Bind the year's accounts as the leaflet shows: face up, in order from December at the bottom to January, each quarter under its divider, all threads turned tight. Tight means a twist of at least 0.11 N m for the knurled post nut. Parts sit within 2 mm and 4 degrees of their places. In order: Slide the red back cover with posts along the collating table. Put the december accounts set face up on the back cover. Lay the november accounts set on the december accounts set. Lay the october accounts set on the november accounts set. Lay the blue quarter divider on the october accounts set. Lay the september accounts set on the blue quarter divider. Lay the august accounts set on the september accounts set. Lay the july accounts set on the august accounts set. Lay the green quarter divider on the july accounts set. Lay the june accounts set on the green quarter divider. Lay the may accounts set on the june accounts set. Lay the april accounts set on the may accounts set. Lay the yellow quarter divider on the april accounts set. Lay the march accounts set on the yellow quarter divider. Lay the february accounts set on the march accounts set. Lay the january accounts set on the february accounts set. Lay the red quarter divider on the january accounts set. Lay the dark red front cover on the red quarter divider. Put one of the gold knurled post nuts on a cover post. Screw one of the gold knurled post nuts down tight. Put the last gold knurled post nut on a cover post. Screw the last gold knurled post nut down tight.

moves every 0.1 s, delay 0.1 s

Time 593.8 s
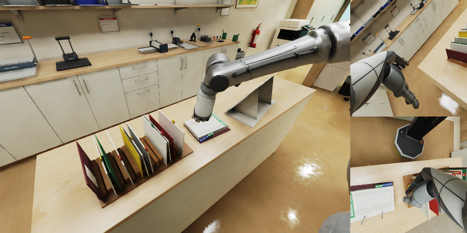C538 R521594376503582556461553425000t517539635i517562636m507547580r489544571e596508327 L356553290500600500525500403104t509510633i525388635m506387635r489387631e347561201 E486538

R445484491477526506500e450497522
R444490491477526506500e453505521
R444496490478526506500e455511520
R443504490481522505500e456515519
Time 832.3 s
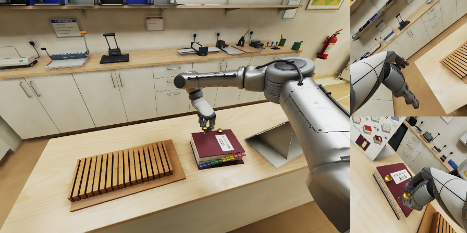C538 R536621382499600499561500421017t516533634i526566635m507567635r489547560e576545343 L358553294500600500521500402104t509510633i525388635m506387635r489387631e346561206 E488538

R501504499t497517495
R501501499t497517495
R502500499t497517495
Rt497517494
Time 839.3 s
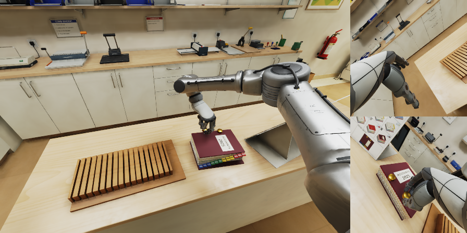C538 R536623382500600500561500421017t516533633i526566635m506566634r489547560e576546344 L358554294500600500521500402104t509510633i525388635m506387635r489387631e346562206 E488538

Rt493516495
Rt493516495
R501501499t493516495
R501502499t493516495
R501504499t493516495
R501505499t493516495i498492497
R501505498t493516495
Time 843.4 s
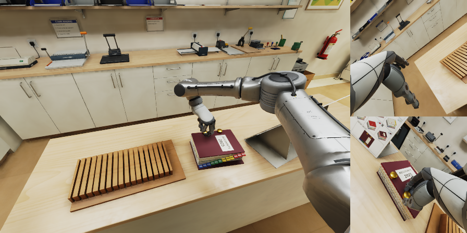C538 R537627382500600499561499421016t516534634i526566635m507566634r489547560e577552344 L358553294500600500521500402104t509510633i525388635m506387635r489387631e346561206 E488538

R500499500501509500500t493516495
R500499500501520500500t493516495
R500499499500534501500t493515495
R500499499500546501500t493515495
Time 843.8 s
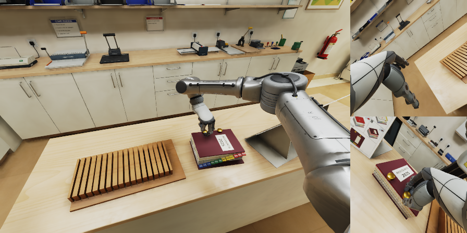C538 R537627382500600500539500408016t516534634i526566635m507566634r489547560e579553343 L358553294500600500521500402104t509510633i525388635m506387635r489387631e346561206 E488538

R500499500500553501500t493516495e519501495
R500499500501554501500t493516495
R500499499501555501500t493516495
R500499499500554501500t493516495e539496485
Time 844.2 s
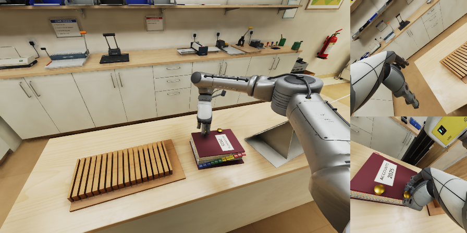C538 R536627382501600501464501407017t516533634i526566634m507566634r489547560e590553340 L358553294500600500521500402104t509510633i525388635m506387635r489387631e346561206 E488538

R500499500500554501500t493516495m500492497
R500499500501553501500t493517494m500493497e542488478
R501499500501552502500t493517494
R501499500501550502500t493517495e536483476
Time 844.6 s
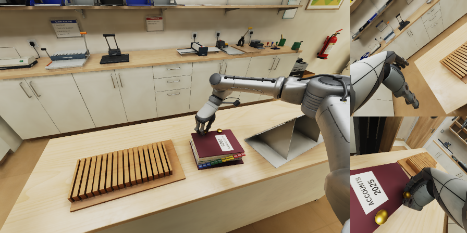C538 R536627383501600500406501467017t516533634i526566634m507565634r489547560e607549331 L358553295500600500521500402104t509510633i525388635m506387635r489387631e346561206 E488538

R501499500501547501500t493517495
R501499500501544500500t493517495
R501499500501539501500t493517495e512473486
R501499500501533501500t493517495
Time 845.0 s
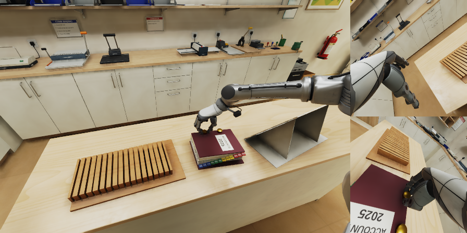C538 R537627383501600499402501520017t516533634i526566634m507565634r489547560e616539324 L358553295500600500521500402104t509510633i525388635m506387635r489387631e346561206 E488538

R501499500501530501500t493517494e504483493
R500499499501528501500t493517494e510503492
R500499499501528501500t493517494
R500499499501530501500t493518494i499493498
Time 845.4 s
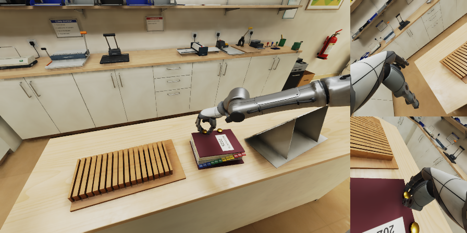C538 R536627382501600499418501558017t516532634i526565634m507565634r489547560e620537320 L358553295500600500521500402104t509510633i525388635m506387635r489387631e346561206 E488538

R500499499501533500500t493518494
R500499499501536500500t493517494
R500499499501538500500t493517494
R500499499501541500500t493517494
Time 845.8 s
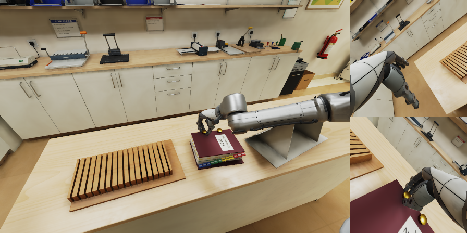C538 R536627382500600499456501590017t516533634i526565634m507566634r489547560e622547319 L358553294500600500521500402104t509510633i525388635m506387635r489387631e346561206 E488538

R500499500501544500500t493517495e483516517
R499499500500547500500t493517495 Le500497497
R499499500500549499500t493517495
R499499499500552499500t493518494e460511529
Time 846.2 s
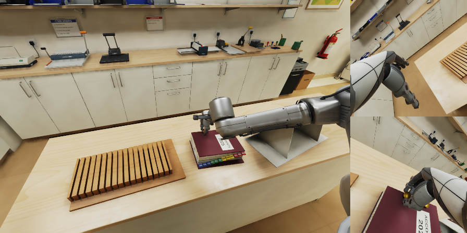C538 R536627383499600500520500598017t516532634i526565634m507566634r489547560e613553327 L358553295500600500522500402104t509510633i525388635m506387635r489387631e346560206 E488538

R500499499499554499500t493518494e455507529 Le500498500
R499498500499554498500t493517494
R499498499499554498500t493517494e454504524
R499499499499546498500t493517494e458491520
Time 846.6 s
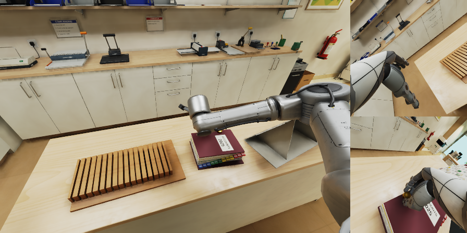C538 R537627383499600501587501549016t516533634i526565634m507566634r489547560e597556337 L358553295500600500521500402104t509510633i525388635m506387635r489387631e346560205 E488538

R499498499499536498500t493517494e464478515 Le500498500
R500498499499522499500t493517495e477481509
R500498499t493517495
Rt493516495
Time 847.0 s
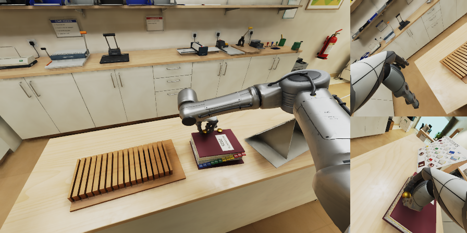C538 R537627382500600501597500525016t516533634i526566635m507566634r489547560e588550340 L358553294500600500521500402104t509510633i525388635m506387635r489387631e346560205 E488538

Rt493516495
Rt494514496i498494498m500493498
Rt497506498i499497499m500497499
R500497499t500500499i501500500m500500499
R500495499499491500500t500499500i500501500m500500499
R500492498499480500500m500500499
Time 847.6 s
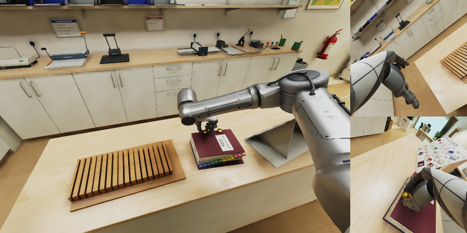C538 R537627382500600501597500526019t516532633i527567635m507568635r489547560e589549340 L358553294500600500521500402104t509510633i525388635m506387635r489387631e346561205 E488538

R500491498499465500500t500499500i500501500m500500499
R501492498500453500500t500498500i500502500m500501500e532488485
R502495498500446500500t499495500i500506500m500505501r500499502e538488480
R503498498500444500500i499506500m500506501r500498506e544491475
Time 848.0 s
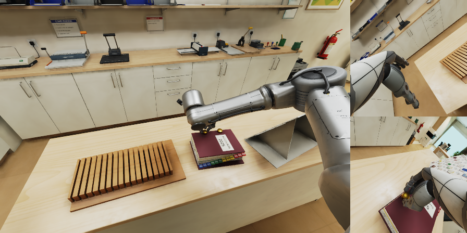C538 R536624382500600500569500572023t515530634i527569635m507570634r489547560e601544335 L358553294500600500521500402104t509510633i525388635m506387635r489387631e346560205 E488538

R503500498500444501500r500497507
R503500498500446501500r500498507
R503500498500448501500i500501500r500499505e533492473
R502499500500450501500
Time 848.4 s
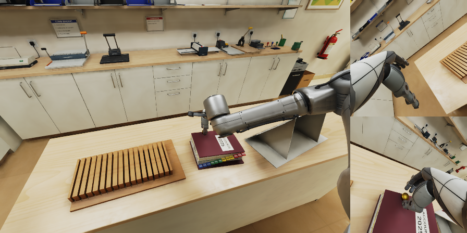C538 R536624382501600500497500600031t515527634i526574635m507575635r489544569e616542324 L358553294500600500521500402104t509510633i525388635m506387635r489387631e346561205 E488538

R502499500500453502500
R502499500499456502500r500500501
R503500500499461501500e496476498
R502499501500466501500
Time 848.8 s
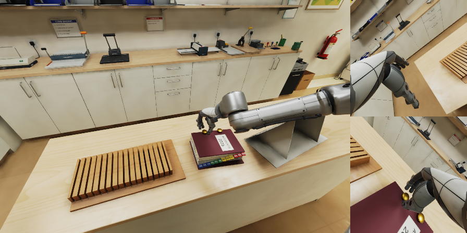C538 R536624382501600500436501577032t515527634i526575635m507575635r489543571e620534319 L358553295500600500521500402104t509510633i525388635m506387635r489387631e346560205 E488538

R501498501500470501500
R502498502500475501500e475470511
R502498502500479500500
R501499499499479499500
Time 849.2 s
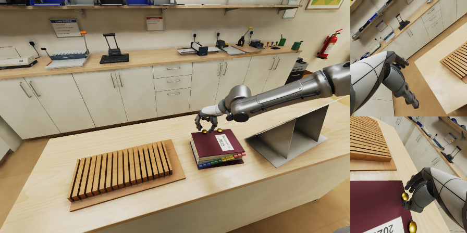C538 R538624383500600501409500542032t515527634i526575635m507575635r489543571e613524322 L358553295500600500522500402104t509510633i525388635m506387635r489387631e346560205 E488538

R500499498499474499500
R501500498499465500500e499535511
R500499499498456500500
R499498499498450500500
